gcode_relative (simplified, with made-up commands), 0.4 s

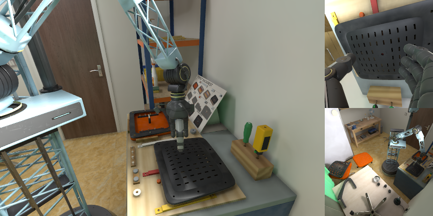R 468 470 163, 14 -15 -98, -58 79 -20, 105, tips 0 -65 176, 30 63 178, 0 63 178, -30 63 178. Base. Camera 798 -8 588, -60 68 -43, 77 64 -5

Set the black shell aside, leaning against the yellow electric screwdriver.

G91 G1 X-51.8 Y72.9 Z-34.6 A-5.5 B-2.3 C6.5 S104.8
